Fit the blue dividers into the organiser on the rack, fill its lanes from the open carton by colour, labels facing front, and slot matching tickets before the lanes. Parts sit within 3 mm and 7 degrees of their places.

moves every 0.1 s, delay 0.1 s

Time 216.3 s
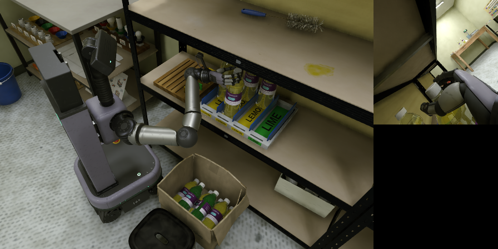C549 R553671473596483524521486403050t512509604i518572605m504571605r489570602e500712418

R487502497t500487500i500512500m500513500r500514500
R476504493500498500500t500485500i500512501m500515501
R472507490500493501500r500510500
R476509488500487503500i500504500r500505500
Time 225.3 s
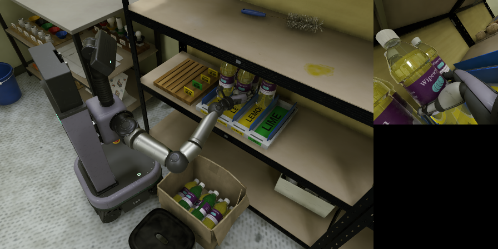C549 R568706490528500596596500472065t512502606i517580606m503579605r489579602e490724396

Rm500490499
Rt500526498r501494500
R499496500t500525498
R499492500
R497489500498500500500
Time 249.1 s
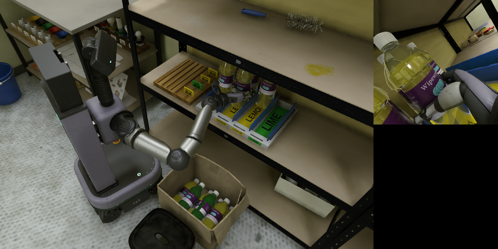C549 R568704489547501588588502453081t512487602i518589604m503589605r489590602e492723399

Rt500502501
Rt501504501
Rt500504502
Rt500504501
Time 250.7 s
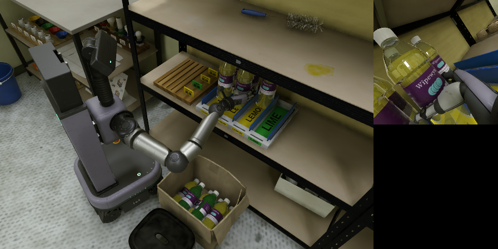C549 R568706490524501597597500476081t513491604i518589604m503589605r489590602e490724396

R499499501500492500500t500507501i500496501m500495500r500496500
R499498502t500512501i500488501m500487500r500488500
Rt500512501i500487501
Rt501499500i500499500m500488500r500489500
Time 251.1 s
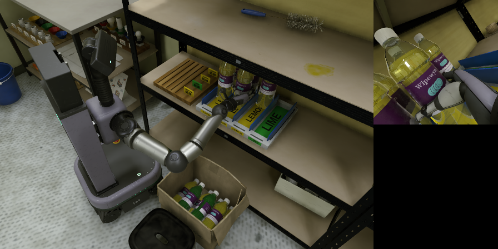C549 R567706490515500599599500485077t512493603i518583605m503582605r489583603e490723396

Rt501511504i500497501m500500501r501500500
R499499501t502525505i499490502m500498500r500498500
Rt502536503i499482502m500496500r500497500
Rt501530501m500493500
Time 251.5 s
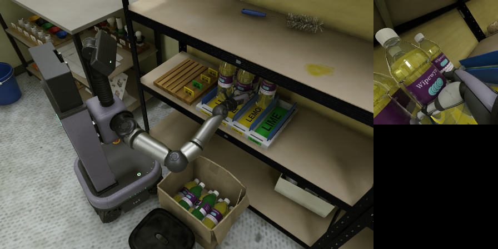C549 R567706490514500599599500486068t512500606i518581606m503580605r489581602e490723396

Rt501527499i500480500m500489499r500494500
Rt501524499i500480500r501493500
R499499501r501493500
R499495501r501493500
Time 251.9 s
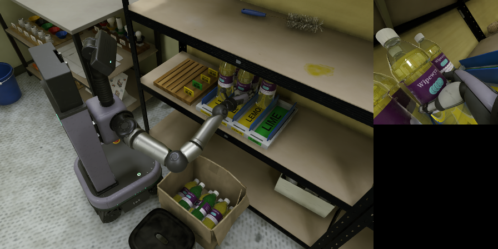C549 R567706490514500599599500486059t513505606i518577606m503577605r489579602e490723396

R499490501499501500500
R498488499498504500500
R497487497496508500500t501523499i500485500r500493500
R496488496497507500500
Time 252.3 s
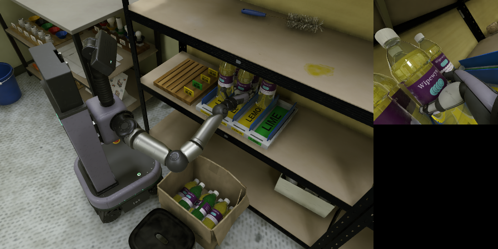C549 R568705490516502599599501484058t510505606i517575606m503576605r489577602e490723396

R497492497498505500500t505523499i500486500
R498494498
hold
R498495500
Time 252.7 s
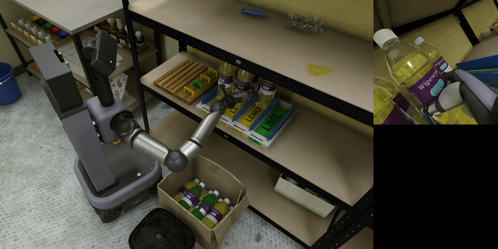C549 R568703489522504597598501478058t510505606i517575606m503576605r489577602e490722396

hold
R498498501500501500500
R498501501503503500500
R498504502504504500500t506523500m501494500
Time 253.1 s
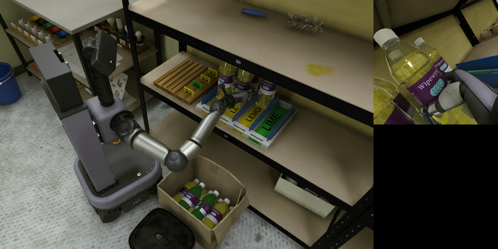C549 R567703489523504597597501477058t510505606i517575606m503576605r489577602e490722396

R498505501
R498505501t503512501i500493501m500497500r500496500
R498502500t499500500i500499500m499500500r500501500
Rt499499500i500501500m500502500r500502500
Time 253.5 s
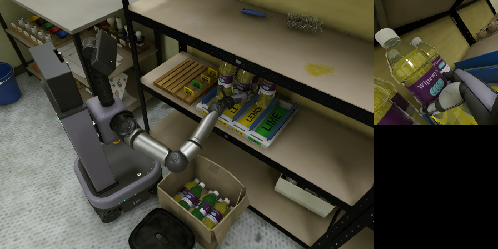C549 R567705490526500597597502474059t511504606i517575606m503576605r489577602e490723396

R499498500t500499500i500502500m500503500r500503500
Rt501499501i500503501m501504500r500504500
Rt502495500i501507500m500511500r501507500
Rt504492499i501507499m501509500r501507500
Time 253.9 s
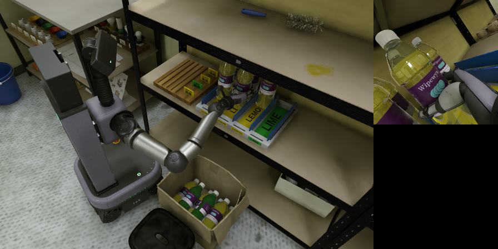C549 R567705489526500597597502474068t508499605i516580606m503579605r488581602e490723396

Rt506492498i502505498r501506500
Rt505492498i501504499
Rt502497499
Rt499501500i501503499
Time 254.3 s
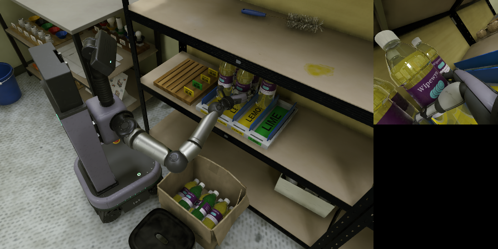C549 R567705489526500597597502474081t513490603i518587605m503588605r489588602e490723396

hold
Ri500499500
hold
hold
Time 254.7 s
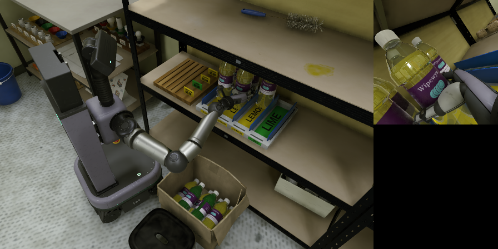C549 R567705489526500597597502474081t513491603i518587605m503588605r489589602e490723396

R499500501
hold
Ri499502499
hold
Rt500499500i499504499m500502500r500501500
R499499500i499504498
R499499498t500499500i499504498r500501500
R497499490
R493499481i500504499
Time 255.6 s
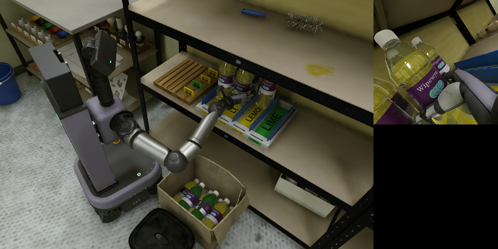C549 R567705489526501597597502474081t512490603i517588605m503590605r489590602e489723395

R488499472i501503499
R486499469i501501500
R489499476
R493499486
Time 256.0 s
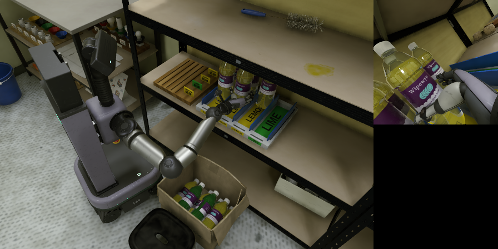C549 R564705481526500597597502474081t512490603i518590604m503590605r489590602e485725390

hold
hold
hold
hold
R495499501500504500500
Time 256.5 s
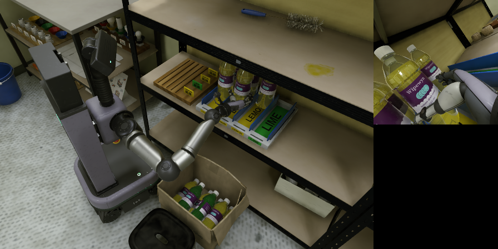C549 R563705478526500597597502474081t512490603i518589604m503590605r489590602e482726388

R489499502499509501500
R481498503499515501500
R474497504499520502500
R470496504499523501500
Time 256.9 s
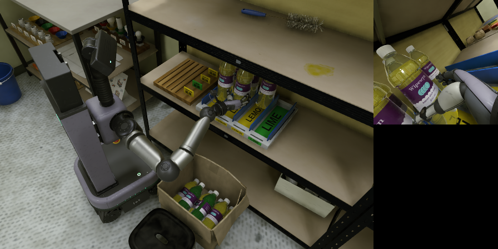C549 R560705479536502593593503464081t512490603i518589604m503590605r489590602e482726388

R469495505499525501500
R469496507499526501500
R470497511499526501500
R472498516499526500500e532487539
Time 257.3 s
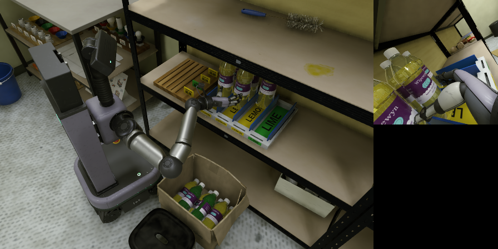C549 R550704480562504578578504438081t512490603i518589604m503590605r489590602e486723392

R473499521499526499500e536485550
R475501527499526499500
R478502531499525498500
R483501528499520498500
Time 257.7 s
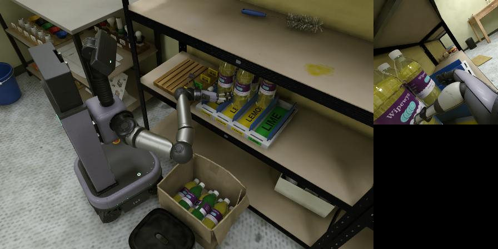C549 R542704487582504558558502418081t512490603i518589604m503590605r489590602e498718410

R487501523500515498500e515483546
R488503524500508499500e502463535
R490502518500507499500e487436528
R493500511500509499500e479429525
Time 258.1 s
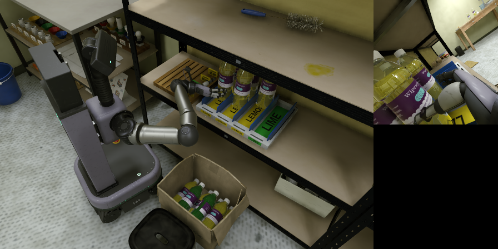C549 R539705494588502547547501412081t512490603i518589604m503590605r489590602e501713421

R496498504500511499500e479441524
R496499506500511499500e481454530
R494500513499511499500e480459538
R493499514499510499500e481466538
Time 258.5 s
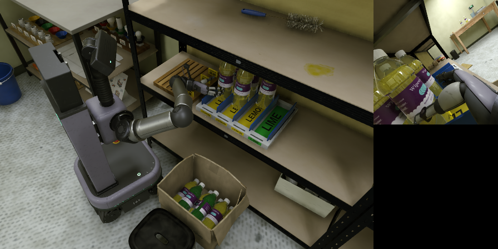C549 R538705496593501538538501407081t512490603i518589604m503590605r489590602e496693430

R495499510500507499500e486478526
R497499504
hold
hold
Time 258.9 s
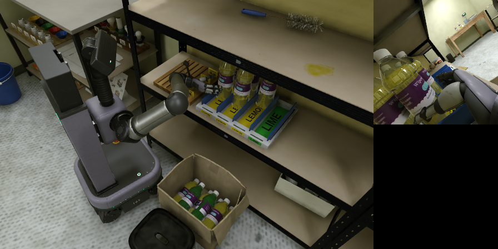C549 R536705499595500531531500405081t512490603i518589604m503590605r489590602e491684439

hold
R510500506499505500500e496495514
R521500511499509500500e492492528
R529500514499512500500e490492538
R530500513500513500500e490495538
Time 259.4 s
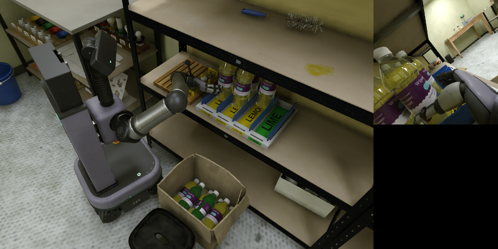C549 R539705500596500527527500404081t512490603i518589604m503590605r489590602e490683443

R527499509500511500500e491497533
R522498506500509500500t500504501i500496501m500496500r500495500e491497527
R514498504t500511501i500488501m500488500r500488500e492496518
R508499502t500512501i500488501m500488500r500488500e493496511
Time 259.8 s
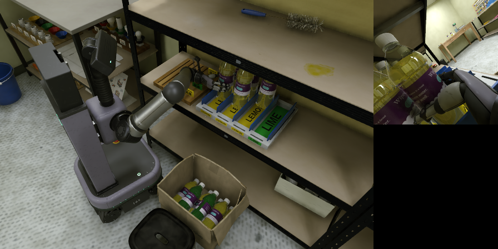C549 R549705503599500513513500401081t512492604i518586605m503588605r489587602e486682456

Rt500512500i500502499m500488500r500488500
Rt500504501i500502500m500501500r500499500
Rt500515502i500493502m500501500r500498500
Rt501528500i500484502m500496500
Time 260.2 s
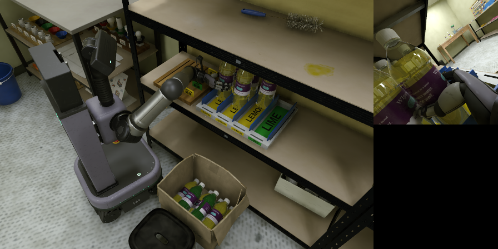C549 R550705504599501512512499401068t513500605i518583606m504579605r489579602e485681457

Rt501531498i500484502m500494500r500494500
Rt501531496i499483500m500492499
Ri499483500m500492499r500493501
R499498500r500492501
R499493500500499500500e494494500
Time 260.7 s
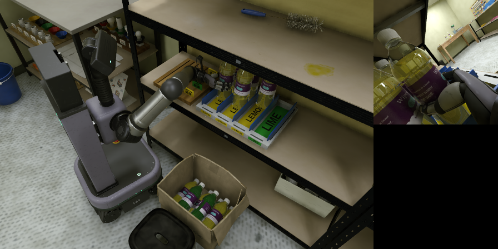C549 R551705504599501512512499401059t513506605i517577606m503577605r489578602e485681457

R500487499500497500500e488488498
R501486497500491502500e485482489
R501487495500486503500e488482477
R500492496500487503500t505526497i501487501r501494500
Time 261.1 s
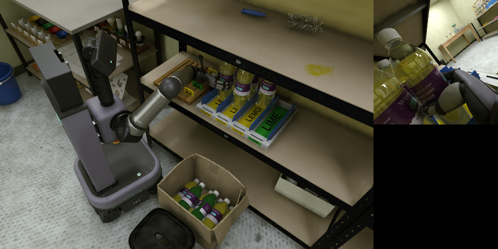C549 R551703503599502517517499401057t510506605i516576606m503577605r489578602e481677454

R500494498
hold
Rt506526497
hold
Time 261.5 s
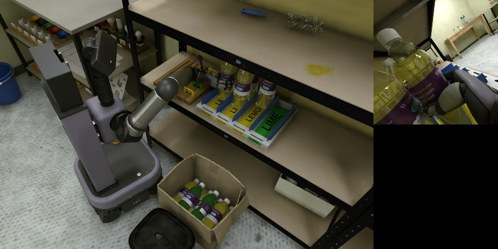C549 R552702503596504526526500404057t510506605i517576606m503577605r489578602e481675450

hold
hold
R498497500
R497496499
